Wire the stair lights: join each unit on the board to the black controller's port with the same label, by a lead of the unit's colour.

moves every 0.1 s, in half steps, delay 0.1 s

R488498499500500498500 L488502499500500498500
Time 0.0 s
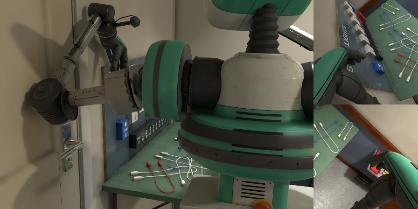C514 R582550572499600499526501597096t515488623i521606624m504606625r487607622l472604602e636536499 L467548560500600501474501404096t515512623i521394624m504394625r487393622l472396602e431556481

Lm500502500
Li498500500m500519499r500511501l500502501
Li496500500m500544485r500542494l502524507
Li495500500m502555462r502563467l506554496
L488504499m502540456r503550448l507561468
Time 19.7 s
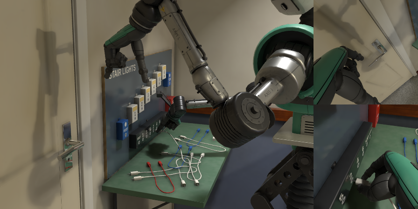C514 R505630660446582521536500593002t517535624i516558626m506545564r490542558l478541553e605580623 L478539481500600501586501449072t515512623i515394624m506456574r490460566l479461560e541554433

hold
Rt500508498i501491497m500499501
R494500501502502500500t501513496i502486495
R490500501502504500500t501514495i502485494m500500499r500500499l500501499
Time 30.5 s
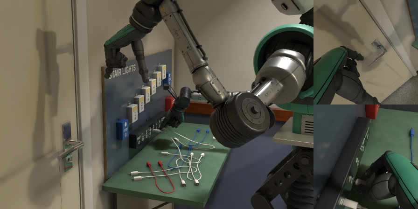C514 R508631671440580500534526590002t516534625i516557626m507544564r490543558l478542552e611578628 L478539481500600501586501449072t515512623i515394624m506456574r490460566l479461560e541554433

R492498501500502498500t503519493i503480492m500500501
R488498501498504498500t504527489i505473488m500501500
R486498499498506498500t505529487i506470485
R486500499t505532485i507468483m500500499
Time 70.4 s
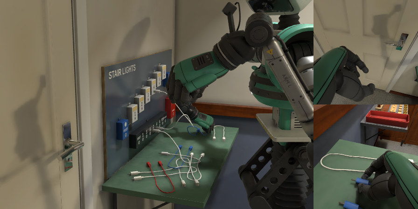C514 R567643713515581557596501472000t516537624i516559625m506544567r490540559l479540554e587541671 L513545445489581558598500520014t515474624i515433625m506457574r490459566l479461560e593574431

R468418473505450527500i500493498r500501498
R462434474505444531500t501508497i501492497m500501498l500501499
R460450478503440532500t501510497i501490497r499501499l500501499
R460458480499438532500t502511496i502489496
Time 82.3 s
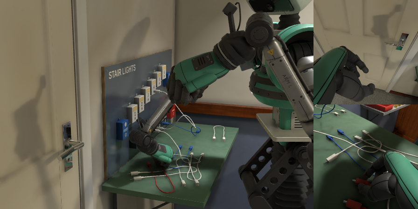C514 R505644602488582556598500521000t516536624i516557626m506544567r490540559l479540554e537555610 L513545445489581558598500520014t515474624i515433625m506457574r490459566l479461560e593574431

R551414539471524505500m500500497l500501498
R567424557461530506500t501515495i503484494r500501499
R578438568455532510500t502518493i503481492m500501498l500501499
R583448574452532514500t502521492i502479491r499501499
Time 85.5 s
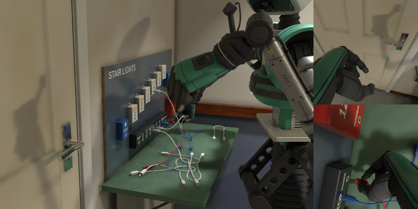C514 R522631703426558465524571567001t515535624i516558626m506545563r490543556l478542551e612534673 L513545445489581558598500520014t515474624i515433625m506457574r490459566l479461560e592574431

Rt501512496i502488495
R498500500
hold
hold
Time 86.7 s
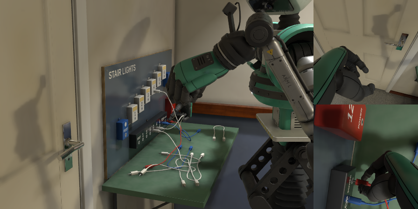C514 R519630705427561468530570565001t514535624i516557626m506545563r490543556l478542551e609534674 L513545445489581558598500520014t515474624i515433625m506457574r490459566l479461560e592574431

Rt504517494i502485494
Rt505519493i503482493
Rt505521492i504479491
Rt505524490i504476490
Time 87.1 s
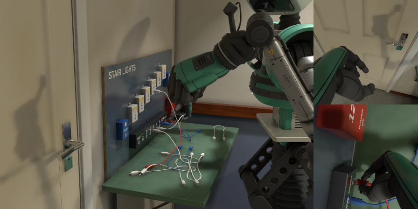C514 R519630705428561468530570565000t514536624i516557626m506545563r490543556l478542551e609534674 L513545445488581558598500520014t515474624i515433625m506457574r490459566l479461560e592574431

R492500501t506525489i505475489
R490500501
Ri504475488
hold
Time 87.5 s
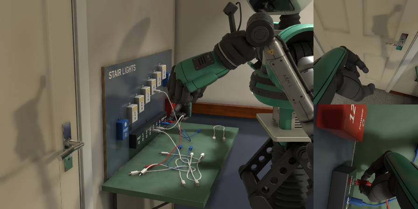C514 R518630705428561468530570564000t514537624i516557626m506545563r490543556l478542551e608534674 L513545445488581558598500520014t515474624i515433625m506457574r490459566l479461560e592574431

hold
R488498499498504500500
R484496496498510496500
R482494496498510496500
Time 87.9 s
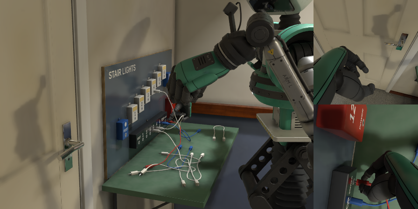C514 R518630705427561469532570563000t513537624i516557626m506545563r490543556l478542551e608534674 L513545445488581558598500520014t515474624i515433625m506457574r490459566l479461560e592574431

R480494498500506498500
R480496498t508524490
hold
hold
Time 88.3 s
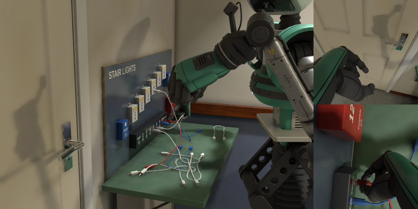C514 R518630705428563472537569562000t513537623i516558626m506545563r490543556l478542551e607534674 L513545445488581558598500520014t515474624i515433625m506457574r490459566l479461560e592574431

R490500499t504512496i502487495
R498500500t499500500i500499500
R502502500t500499500i500501500
R504502498500498502500t500499500i500501500
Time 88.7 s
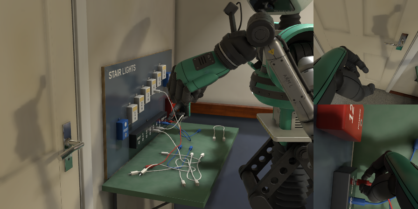C514 R518630705428563472536570562001t512536624i516559626m506545563r490543556l478542551e608534674 L513545445488581558598500520014t515474624i515433625m506457574r490459566l479461560e592574431

R513504495501494506500t501499500i500502500
R519506494503488510500t501498500i500502500
R523506492503486512500t501494500i499506499m500499504r500499504l500499503
R521506492503486510500t501493500i499504499r500499503
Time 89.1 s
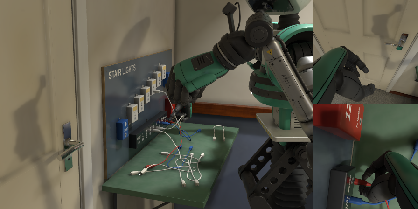C514 R520631704426560468529570565005t513533624i516561626m506545563r490543556l478542551e611534673 L513545445489581558598500520014t515474624i515433625m506457574r490459566l479461560e592574431

R513504495503492506500t501495500m500499508r500498506l501498506
Rt501499500m500500505r500499504l500499503
Rm500501504r500500504l500500503
Rm500500502r500500503l500500502
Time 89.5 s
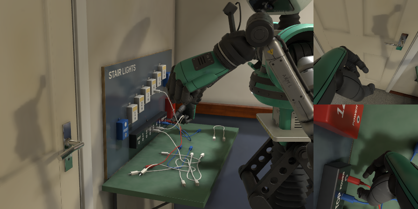C514 R522631703425557466523570567012t514528624i515565625m506544570r490541562l478540556e613534673 L513545445489581558598500520014t515474624i515433625m506457574r490459566l479461560e592574431

Rt500502500i500498500m500500504r500499504l501499503
R502498498t501504500i501496500
R502498496498500500500i501495500
Ri500495500
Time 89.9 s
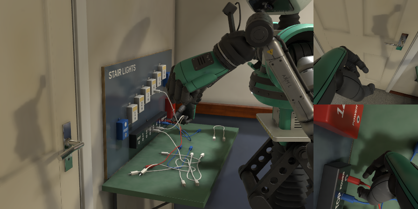C514 R523631703425557466523570567009t515530624i515564625m506544574r490540566l478539559e613534673 L513545445489581558598500520014t515474624i515433625m506457574r490459566l479461560e592574431

Rt500502500i500496500
Rt500502500i500495500
R498500500t500503500i501495500
Ri501495500
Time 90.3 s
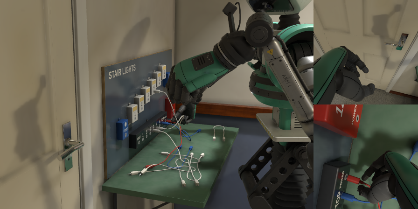C514 R523631702426557465523571567002t515533624i516557626m506544574r490540566l479539559e613534673 L513545445489581558598500520014t515474624i515433625m506457574r490459566l479461560e592574431

Rt500503501i501495500
R498498504t499503501
R493496505t499500500i500498499
R487494505t501507497i501492497m500500499r500500499l500500499
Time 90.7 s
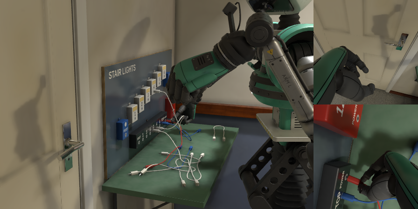C514 R523631703426557465523571567000t514535625i517554626m506544575r490540566l479539559e613534673 L513545445489581558598500520014t515474624i515433625m506457574r490459566l479461560e592574431

R486492503t503514495i503485494m500500497r500500497l501500497
R482492500t503517494i504482493
R478492500t502510497i502487496m500500497r500500497l501501497
R476492500t501506498i501492497m500500497r500500497
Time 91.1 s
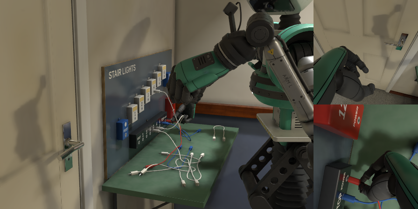C514 R522630703426558465524571567000t514537624i516553626m506544572r490540563l479539557e612534673 L513545445488581558598500520014t515474624i515433625m506457574r490459566l479461560e592574431

R472492499i502491497m500500497r500501498
Rt502507498l500500499
hold
hold
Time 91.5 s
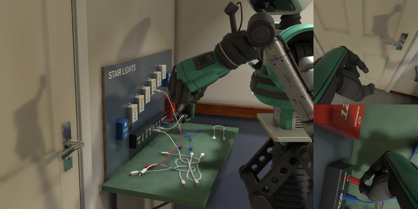C514 R522630703426558465525571566000t514536624i516554626m506544569r490541561l479540555e612534673 L514545445488581558598500520014t515474624i515433625m506457574r490459566l479461560e592574431

R474494504
R471496505
R468494503
R464492499
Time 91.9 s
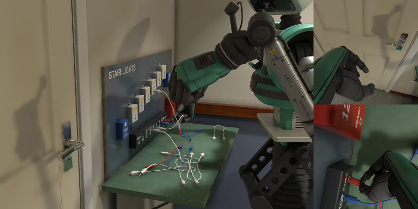C514 R520630704426558465524571567000t513536624i516555626m506544569r490541561l479540555e610534673 L514545445488581558598500520014t515474624i515433625m506457574r490459566l479461560e592574431

hold
Rt506509498i502485495
hold
Rt507511497i503483494m500500499r500501498l500501499
Rt506512497i503481494m500500498
R478496498i504480493m500500497r500501498l500501498
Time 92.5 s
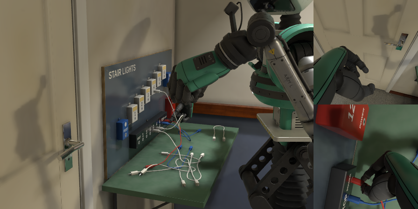C514 R520630704426558465524571567000t509538623i516557627m507544568r490541560l478541554e610534674 L513545445488581558598500520014t515474624i515433625m506457574r490459566l479461560e592574431

R480498500t507514496i504479492r500501498
Rm500501497r500501498l500501498
R482496498r500501498
R488496497t507513496i495483493m500501498
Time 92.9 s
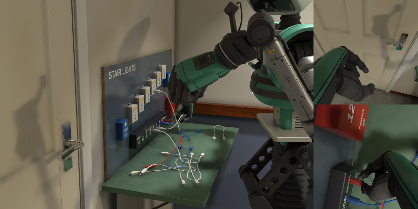C514 R520630705426558466524571567000t508538623i525553626m507545564r490543557l478542552e610534674 L513545445488581558598500520014t515474624i515433625m506457574r490459566l479461560e592574431

R498500496t508508498i494489496
R505502494t508507499i495490497m500499501r500499501l501499501
R509504495m500499503r500499502l501499502
R507502495i500489496
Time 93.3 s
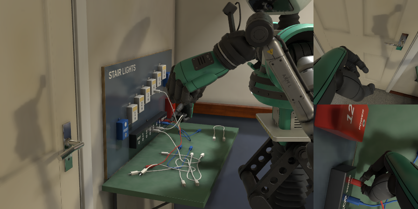C514 R520630705425557466523571567000t509535624i517552626m507544565r490542558l479541553e611534673 L513545445488581558598500520014t515474624i515433625m506457574r490459566l479461560e592574431

Rm500500503r500500502
Rt505511498l500500501
Rt505513497i502490497
hold
R500498496t504509498i500497499m500500502r500499501l500500501
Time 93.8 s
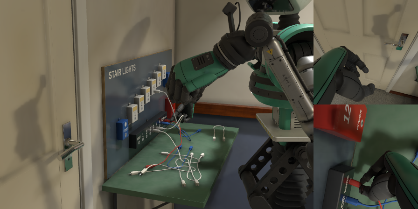C514 R521630705425557466523571567000t511534625i518551625m507544567r490542560l479541554e611534673 L513545445489581558598500520014t515474624i515433625m506457574r490459566l479461560e592574431

R502498498t504499499i499508500m500499505r499500502l501498503
R502496498t503493499i498514500m500500506l500499503
R504494500t502491499i498515499m500500505r500500502
R517478508r500500502l500500502
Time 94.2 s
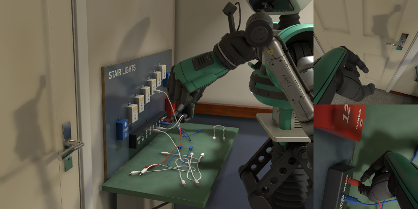C514 R521630704426557465523571567006t515531624i516561626m507544573r490542562l479539557e612534673 L513545445489581558598500520014t515474624i515433625m506457574r490459566l479461560e592574431

R535462515502502498500t500497500i499504500r500500502
R566442522507510495500r500500502l500500502e584488486
R592432525511520489500e601482475
R603442518516534483500r500499501l501500501e593474471
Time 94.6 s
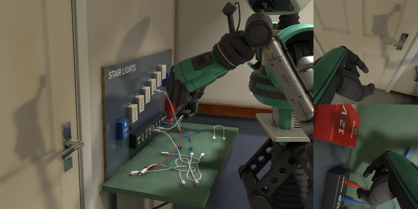C514 R531621708426560471529568568015t515526624i515568626m507544575r490541565l478539559e628531670 L513545445489581558598500520014t515474624i515433625m506457574r490459566l479461560e592574431

R594460509520548478500r500499501e567476474
R564478500522560476500e527488489
R536486497524566478500e489496505
R517496492522566476500e452508520
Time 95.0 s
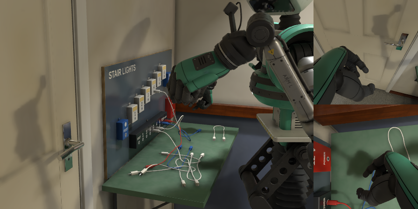C514 R549613711433573507562551559015t515526624i515568626m507544575r490541566l479539560e636528667 L513545445488581558598500520014t515474624i515433625m506457574r490459566l479461560e592574431

R509500491518566476500
R503502488517568473500
R499502488515568471500
R495510487511568469500
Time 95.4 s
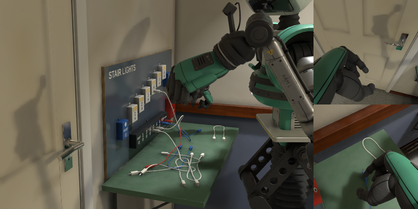C514 R552613710460580544591531527015t515526624i515568626m507544575r490541566l479539560e619531672 L513545445489581558598500520014t515474624i515433625m506457574r490459566l479461560e592574431

R493520491507568469500
R493536491503568468500
R495554493501564470500
R494576495500548478500e376544468
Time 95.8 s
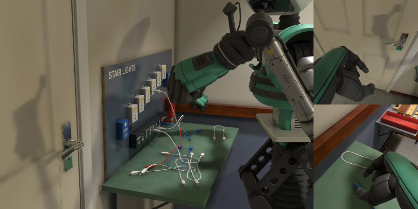C514 R553619709504582557598509480015t515526624i515568626m507544575r490541566l479539560e592538672 L513545445488581558598500520014t515474624i515433625m506457574r490459566l479461560e592574431

R496590498497532486500
R498578500499516494500
R502556500
R502526500
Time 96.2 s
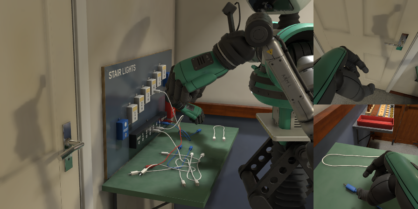C514 R553636708524581553592499461015t515526624i515568626m507544575r490540566l479539560e576547665 L513545445489581558598500520014t515474624i515433625m506457574r490459566l479461560e593574432

R502508500
hold
hold
hold
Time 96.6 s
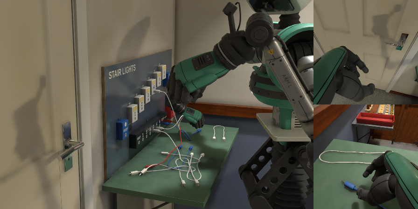C514 R553638708523581553592500461015t515526624i515568626m507544575r490541566l479539560e576548665 L513545445489581558598500520014t515474624i515433625m506457574r490459566l479461560e593574431

hold
R500498502
hold
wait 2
R507510515t500501500i500498500
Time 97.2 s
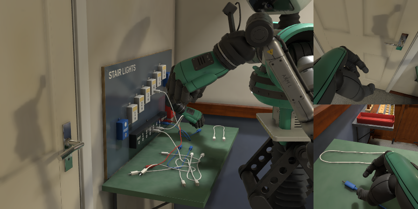C514 R553638709523581553592500461015t515526624i515568626m507544575r490541566l479539560e576548665 L513545445489581558598500520014t515474624i515433625m506457574r490459566l479461560e592574431

R511522531t501506499i501493499m500500498r500500499l500500499
R513534537t500501500i500498500m499500500r500500501l500499500
R511540533502498500500t500505499i500494499m500500499r500500499l500500499
R506534523t499499500i499502500m500500501r500500501l500500501
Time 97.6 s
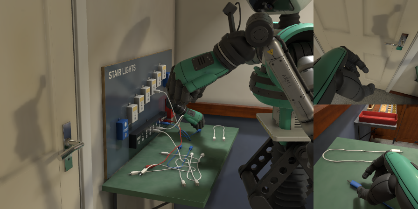C514 R556643715523581554592500461010t515529624i516564625m506544574r490540566l479539559e572554661 L513545445489581558598500520014t515474624i515433625m506457574r490459566l479461560e593574431

R503522510
R502510502500500500500t500498501
hold
hold
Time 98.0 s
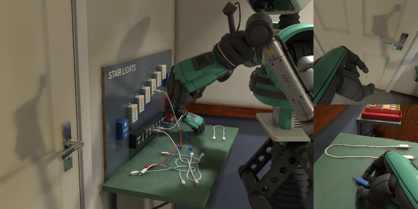C514 R556647717523581554592500461010t516529624i515564625m506544575r490540566l479539560e570558659 L513545445489581558598500520014t515474624i515433625m506457574r490459566l479461560e593574431

Rt499499501
Rt499502500i500499500
R500504502t499505500i500497500
R500506502
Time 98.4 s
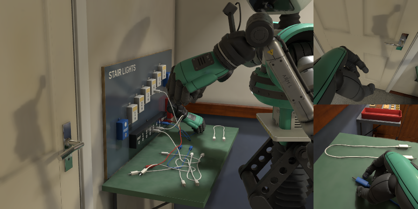C514 R556647717523581554592500462009t516530624i515564625m506544575r490540566l479539560e570558659 L513545445489581558598500520014t515474624i515433625m506457574r490459566l479461560e593574431

R502504500t499505500i501496500
Rt498505500
Rt498505500i500496501
Rt498501499i499500500
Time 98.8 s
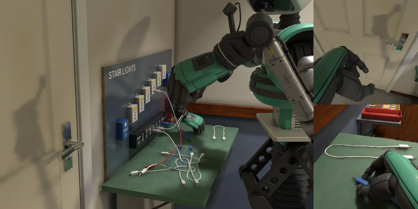C514 R556647717523581554592500462003t517534625i516561625m506544574r490540566l479539560e570558659 L513545445489581558598500520014t515474624i515433625m506457574r490459566l479461560e593574432

Rt498506498i500495498m500500499r500500499l500500499
Rt500512496i502490496m500500497r500500497l501500497
Rt500515495i502487495
Rm500500497r500500497l501501497
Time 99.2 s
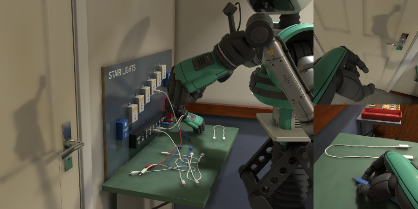C514 R556647717523581554592500461001t517536624i516559625m506544573r490540564l479539558e570558659 L513545445489581558598500520014t515474624i515433625m506457574r490459566l479461560e592574431

Rt499514495m500500497r500500497l501500497
Rm500500497r500500497
R500500500m500500497r500500497l500500498
R500488498
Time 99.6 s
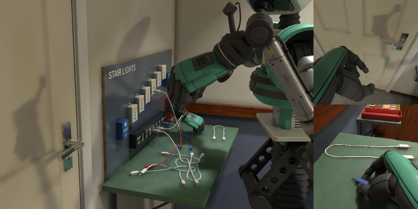C514 R556647717523581554592500461000t517536624i516559625m507544569r490540561l479539555e570558659 L513545445489581558598500520014t515474624i515433625m506457574r490459566l479461560e592574431

R500466498m500500497r500501497l500500498
R498426498500496502500t501509497i502491497m500500497l500501498
R497394494501490506500t501507498i501493498m500500497r500501498l500501498
R495384493505478515500t501506498i501494498m500500497r499501499
